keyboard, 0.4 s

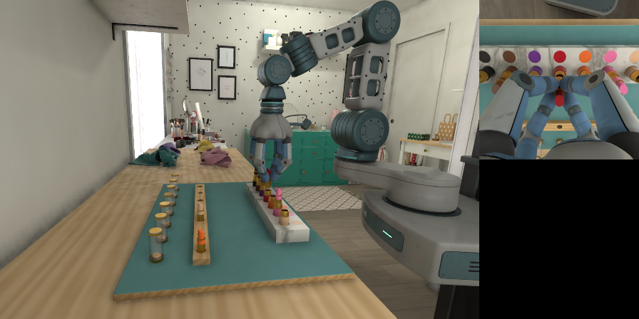R 81 168 650, 0 100 0, -59 0 -81, 9, tips 0 -14 157, 14 0 157, 0 15 158, -14 0 157. Base. Camera 282, 0 20 98, 100 -2 0

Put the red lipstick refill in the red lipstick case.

> f24 s1 x9
